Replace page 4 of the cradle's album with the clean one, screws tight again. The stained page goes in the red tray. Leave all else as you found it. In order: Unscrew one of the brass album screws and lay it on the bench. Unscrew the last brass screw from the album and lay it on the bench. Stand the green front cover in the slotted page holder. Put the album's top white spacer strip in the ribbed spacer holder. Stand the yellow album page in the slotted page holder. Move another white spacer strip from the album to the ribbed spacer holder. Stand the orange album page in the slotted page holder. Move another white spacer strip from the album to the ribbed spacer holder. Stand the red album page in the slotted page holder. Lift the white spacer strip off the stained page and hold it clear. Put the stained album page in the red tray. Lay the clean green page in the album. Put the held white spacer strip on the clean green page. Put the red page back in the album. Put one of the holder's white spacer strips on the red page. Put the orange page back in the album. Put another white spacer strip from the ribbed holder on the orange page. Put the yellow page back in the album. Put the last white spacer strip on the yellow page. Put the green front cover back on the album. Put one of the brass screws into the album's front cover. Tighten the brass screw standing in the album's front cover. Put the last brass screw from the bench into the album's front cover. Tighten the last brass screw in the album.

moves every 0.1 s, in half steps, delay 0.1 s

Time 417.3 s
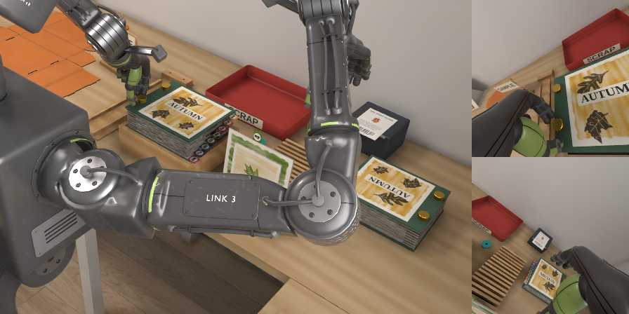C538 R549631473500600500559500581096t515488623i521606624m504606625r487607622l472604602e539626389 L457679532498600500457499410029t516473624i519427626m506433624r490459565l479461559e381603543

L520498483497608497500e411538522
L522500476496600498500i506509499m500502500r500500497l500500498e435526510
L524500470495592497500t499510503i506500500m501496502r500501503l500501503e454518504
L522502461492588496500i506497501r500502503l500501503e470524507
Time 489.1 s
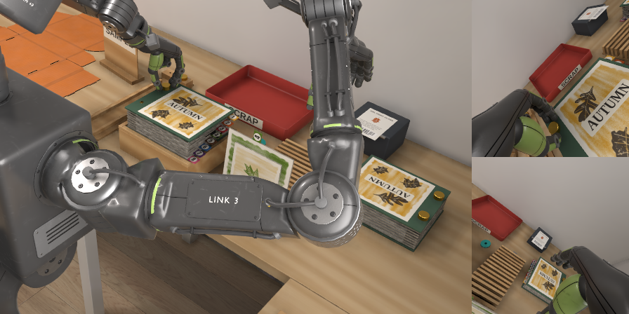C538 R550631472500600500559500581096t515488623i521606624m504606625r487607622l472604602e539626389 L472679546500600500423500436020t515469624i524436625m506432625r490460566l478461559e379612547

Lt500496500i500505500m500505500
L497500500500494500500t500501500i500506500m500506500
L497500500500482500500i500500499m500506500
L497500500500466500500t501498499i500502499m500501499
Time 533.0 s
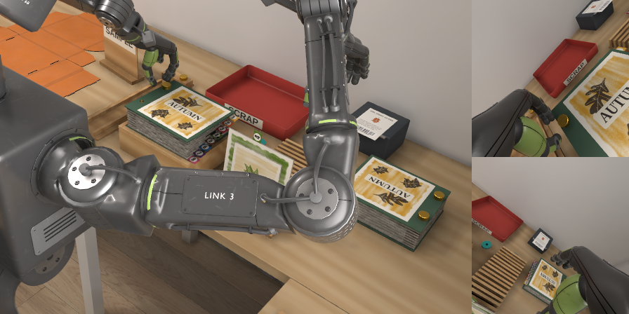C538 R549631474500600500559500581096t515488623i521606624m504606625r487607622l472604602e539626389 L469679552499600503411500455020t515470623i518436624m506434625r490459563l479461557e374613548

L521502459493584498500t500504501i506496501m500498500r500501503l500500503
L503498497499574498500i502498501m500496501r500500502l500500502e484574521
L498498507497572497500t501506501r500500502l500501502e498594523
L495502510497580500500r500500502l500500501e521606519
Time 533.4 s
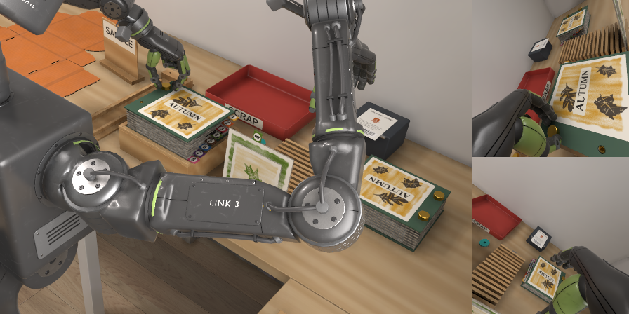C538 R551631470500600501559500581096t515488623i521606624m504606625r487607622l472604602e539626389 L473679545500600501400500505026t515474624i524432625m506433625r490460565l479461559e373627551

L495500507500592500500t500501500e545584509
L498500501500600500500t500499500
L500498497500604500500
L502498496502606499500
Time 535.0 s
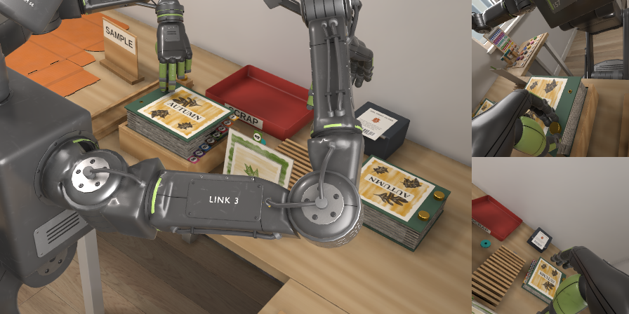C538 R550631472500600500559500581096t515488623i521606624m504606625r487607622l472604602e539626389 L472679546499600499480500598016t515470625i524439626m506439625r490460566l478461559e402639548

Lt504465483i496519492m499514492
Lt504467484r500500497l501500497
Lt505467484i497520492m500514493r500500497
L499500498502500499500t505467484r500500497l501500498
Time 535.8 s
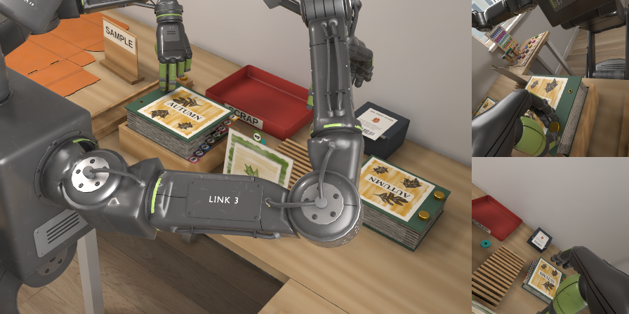C538 R550631472500600500559500581096t515488623i521606624m504606625r487607622l472604602e539626389 L472679547500600499475501597011t515467624i525440625m505441624r490460559l479461554e400639549

L496500498500468500500t503478491i496513495m501507497l500499498e461498509
L496500498500464500500t504480493i496512496m500506498
L497502500500464500500t505481494r500499499l500499499
L497500500500466500500t506482494i497511496l500499499
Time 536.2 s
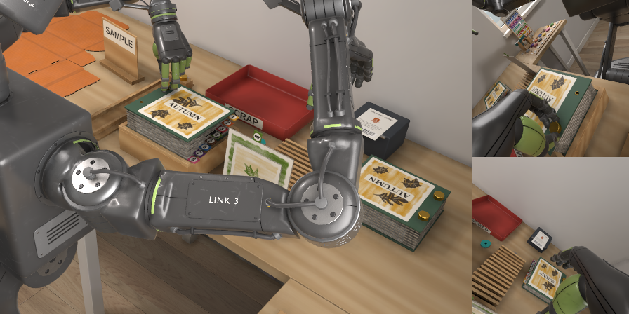C538 R550631472500600500559500581096t515488623i521606624m504606625r487607622l472604602e539626389 L472679547500600499453501588012t512467624i525441625m506441624r490459557l478460552e392639551

L497500500500466500500t508483494m500506497r500499499
L498502501500464500500i497510497r499499499l500499499
L498500501502472499500t510484495r499498499
Lt510481494i497511496m500507497
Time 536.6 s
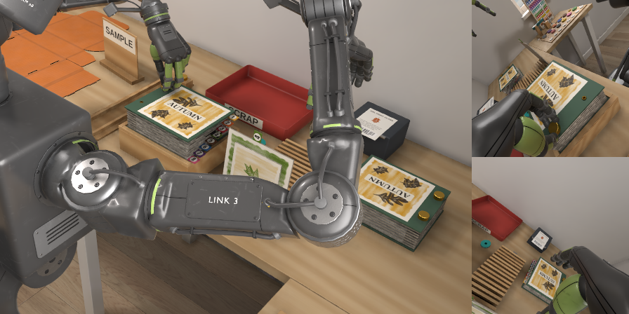C538 R550631472500600500559500581096t515488623i521606624m504606625r487607622l472604602e539626389 L472679547500600499433501574012t511467623i524441625m506440624r490458556l478458551e386639552

Lt511479493i497512495m500508497
Lt511480493
Lm500507497
L497502500500498500500t512468485i496519492m499513493
Lt513461479i496523490m499517491
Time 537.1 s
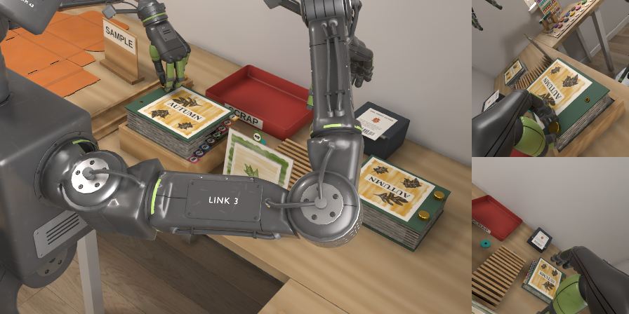C538 R550631472500600500559500581096t515488623i521606624m504606625r487607622l472604602e539626389 L472679547500600500431500572012t512467624i524440625m506441624r490457556l478458551e385639552

L497500500500494500500t513460478i496523489
L498500501500490500500t514459478i497525489
L496502498500484500500i500527488m501513493e483492501
L495502494500478500500t510462479
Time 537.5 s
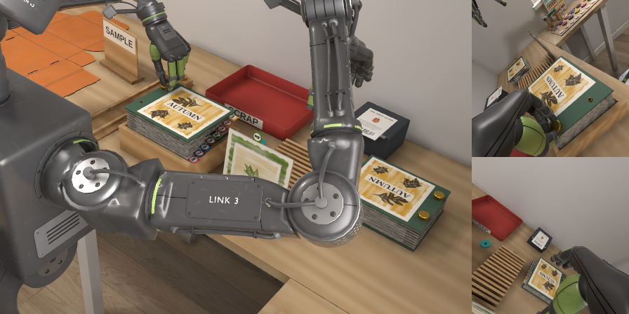C538 R551631472500600500559500581096t515488623i521606624m504606625r487607622l472604602e539626389 L473679548501600500426501567003t515465623i524438626m505456616r490457556l478458551e383638552

L495502491501472502500t508465481i495526488m500500501
L495502491500472503500t508469485i494524490m500498502
L495502491498472501500t509473488i494522491m500496503
L496502493498472501500t510477491i494520493m500495503
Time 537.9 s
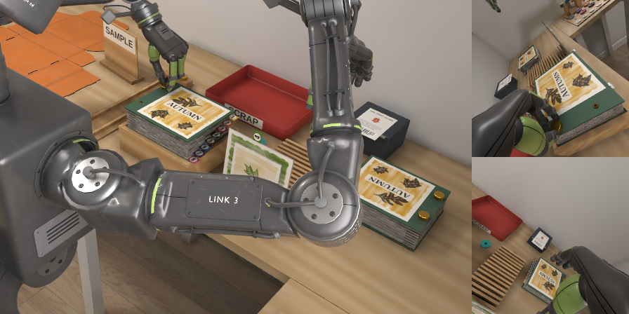C538 R550631472500600500559500581096t515488623i521606624m504606625r487607622l472604602e539626389 L472679548501600500413501550003t513464623i527439626m505454618r490457556l478458551e378637553

L496502493501478502500t511480492i494518493m500495502
L496502493501490502500t511483494i494517494m500495503
Lt512484494
Lt513484494
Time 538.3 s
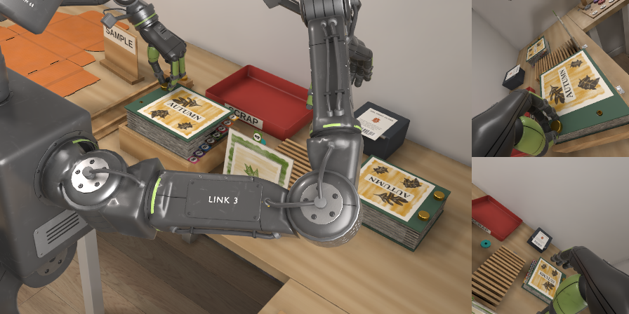C538 R550631472500600500559500581096t515488623i521606624m504606625r487607622l472604602e539626389 L472679547501600500409501541005t512465623i524438626m505453619r490457556l478458551e376636553

Lt513482493i497518493m500496502
L496502493t506491497i499509497m500498501
L496500493t500501500i501500500m500499500
Lt500502500i499497500m500498500
L495500494498504501500t501504500i499495500m500495501
Lt502508500i500492499m500487503r500502502l500501502
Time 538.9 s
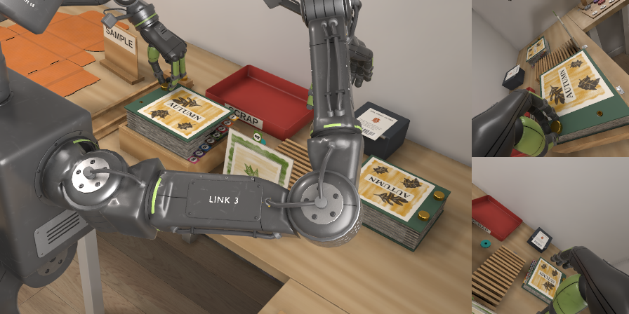C538 R550631472500600500559500581096t515488623i521606624m504606625r487607622l472604602e539626389 L472679547500600500409500542009t511468623i524436626m505452618r490457556l478458551e376636553

L498498494500506500500t503508500i499493499m501481506r500501504l500501503
L499498493500514500500t502505501m501477508r501503505l501502506
L498498494500526500500i499500500m502480507r500501506l501501503
L499498498500546500500t501500501i500503500m501496502r500500504l501502503e538508499
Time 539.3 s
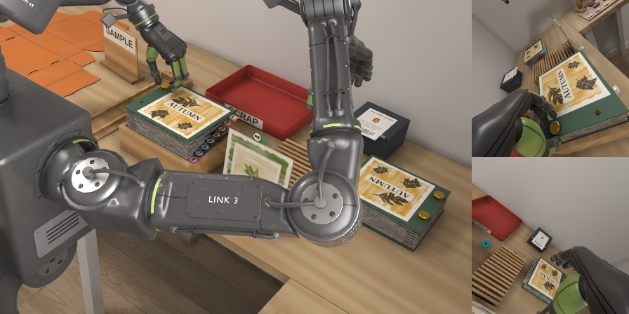C538 R550631472500600500559500581096t515488623i521606624m504606625r487607622l472604602e539626389 L472679546500600500413501548030t514475624i523429625m506431625r490460560l478460555e378637553

L498498501501570502500m500503500r500500504l501501503
L500498500500584500500m500506499r500500502
L500500500500588500500r500500502
L499498498502566499500l500500501
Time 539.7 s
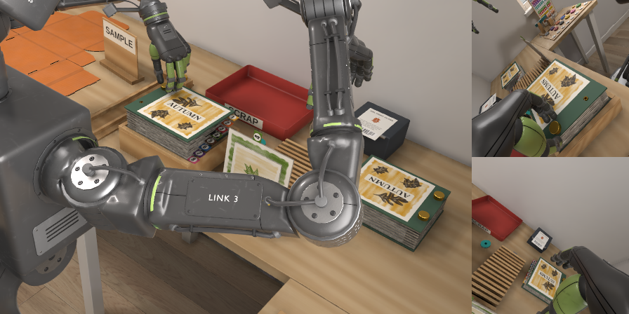C538 R550631472500600500559500581096t515488623i521606624m504606625r487607622l472604602e539626389 L472679547500600499448501585028t515475625i524432625m506431625r490460565l479461558e394640551

L497498497502532499500r500500501l500500501
Le507492496
hold
hold
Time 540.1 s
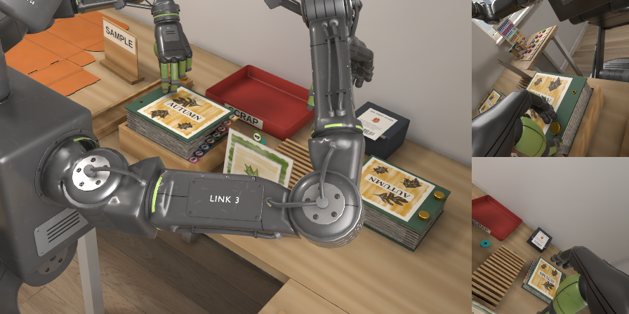C538 R550631472500600500559500581096t515488623i521606624m504606625r487607622l472604602e539627389 L472679546500600500468500595028t515475625i524432625m507432625r490460566l479461559e397639550

hold
L498498501500498500500t500494500i500504500m500505500
L496500501501498502500
L494500502501498502500t500494500i500504500m500505500
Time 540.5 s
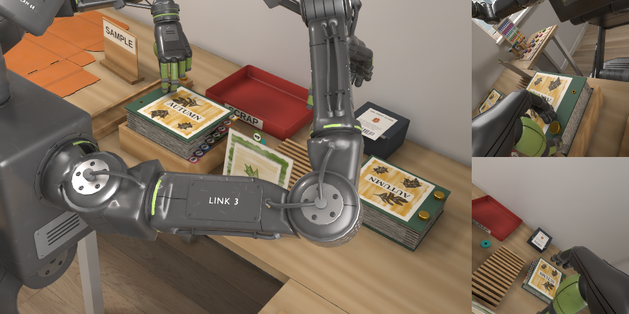C538 R550631472500600500559500581096t515488623i521606624m504606625r487607622l472604602e539627389 L472679547500600500468500595023t515472625i524434625m507434625r490460566l479461559e397639550

Lt500495500i500504500m500505500
Lt500495500i500505500m500505500
Lt500499500i500501500m500501500
Lt501487495i499506498m499506497r500500499l500500499
Lt503474489i498512496m499512494r500500497l501500497
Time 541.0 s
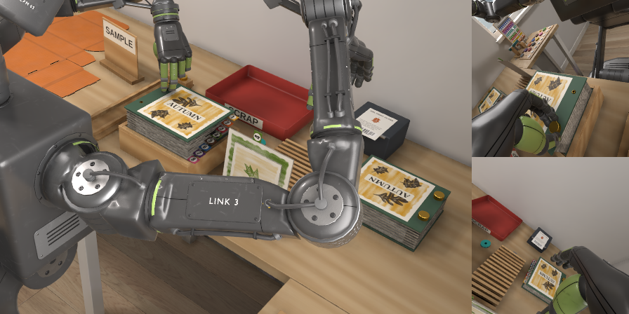C538 R550631472500600500559500581096t515488623i521606624m504606625r487607622l472604602e539627389 L472679547499600500467500594015t515467625i524437626m506438626r490460566l479461559e397638550

L497500500t504466483i497517493m499517491
Lt504468485r500500497l501499497
L496498498500494500500i497518493r500500497l501499497
L496498498500488500500
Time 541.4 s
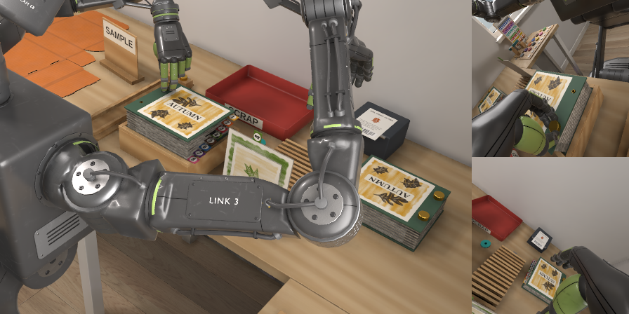C538 R550631472500600500559500581096t515488623i521606624m504606625r487607622l472604602e539627389 L472679547499600500467500594012t515465624i524437625m506439625r490460562l479461556e397639550

L496498498500478500500t505468485r500500497l500500498
L496498498500470500500
L496498498500466500500r500499497l500500498
L496498498499464498500
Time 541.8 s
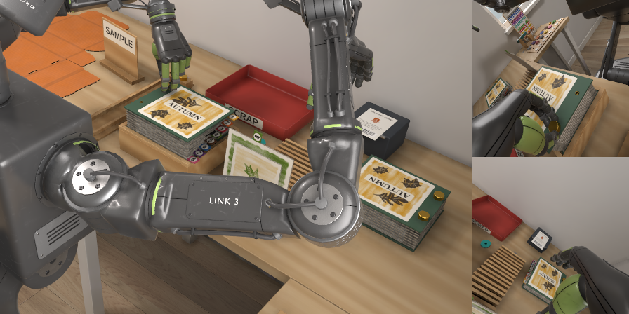C538 R550631472500600500559500581096t515488623i521606624m504606625r487607622l472604602e539627389 L472679547499600500448500585011t511465624i524439625m507439625r490460559l479460553e391639551

L496498498499464498500
L496498498500466500500t511468485m498518492r500499498l500499499e464490504
L499498498500466500500
L499498498500464500500
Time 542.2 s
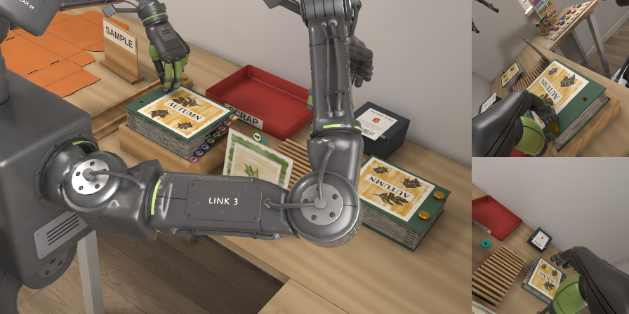C538 R550631472500600500559500581096t515488623i521606624m504606625r487607622l472604602e539627390 L471679547499600499430500571010t509464623i525440625m505439625r490459557l479460552e383638552

L499498498502464499500t514468485m501516492r499499499l500499499
L497498497502468499500
L499498498500480500500
Lt516468484i496516493r500499500
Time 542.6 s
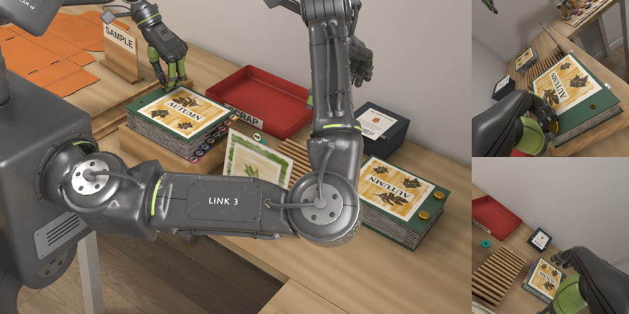C538 R550631472500600500559500581096t515488623i521606624m504606625r487607622l472604602e539627390 L472679547500600500415500552009t508464623i525440625m505441625r490458556l478458551e378637553

L496498498
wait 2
L496498495t517468484i496517493
L495498494500500500500
L495498494500494500500
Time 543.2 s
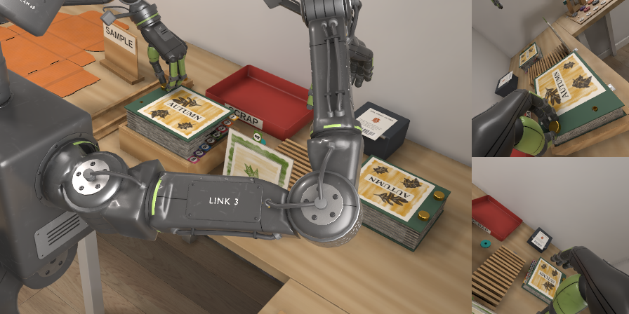C538 R550631472500600500559500581096t515488623i521606624m504606625r487607622l472604602e539627389 L472679547500600500414500551009t509464623i525439625m505441625r490457556l478458551e378637553

L495498494500490500500t518468484i495518493
L495498494500488500500
L495498494500488500500t519468483
L495498494500492500500
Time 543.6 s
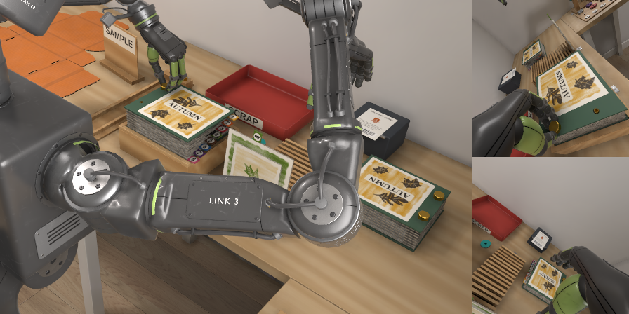C538 R550631472500600500559500581096t515488623i521606624m504606625r487607622l472604602e539627389 L472679547500600500410500543009t509464623i523438625m505441625r490457556l478458551e376636553

hold
Lt520468483i497520492m500514492
hold
Li497519492
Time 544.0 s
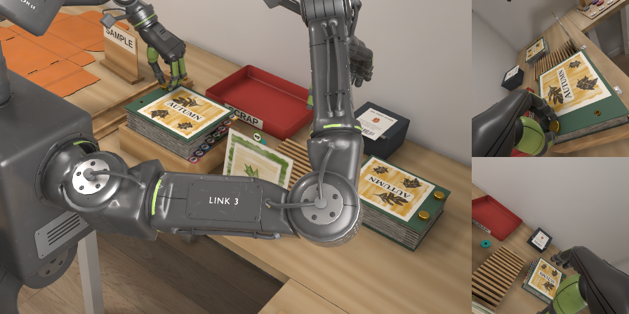C538 R550631472500600500559500581096t515488623i521606624m504606625r487607622l472604602e539627389 L472679547501600500409501542010t512464623i524438625m506442625r490457556l478458551e376636553

L495500491500500503500t518469484
L495500491500498503500t517470485m499512493
L497502490500490503500t514470486i497520493
L495502488500480500500t508471486i498520493m500509495
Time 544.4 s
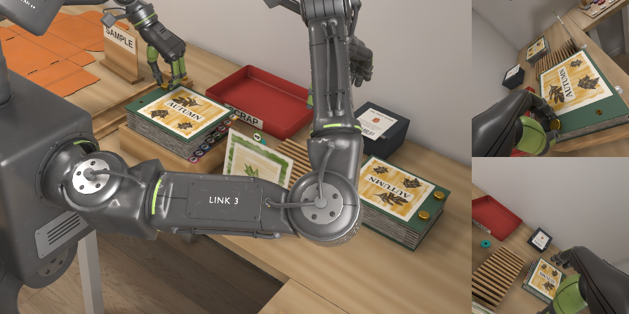C538 R550631472500600500559500581096t515488623i521606624m504606625r487607622l472604602e539627389 L472679548500600500407500538007t525464624i522436625m505449621r490457556l478458551e375635553

L495500488500474500500t501472487i499522492m501499501
L497502490498474501500t488477490i500518494m500502500
L492504491498474504500t488494498
L492502491498476501500i498515495m500501501e493484498
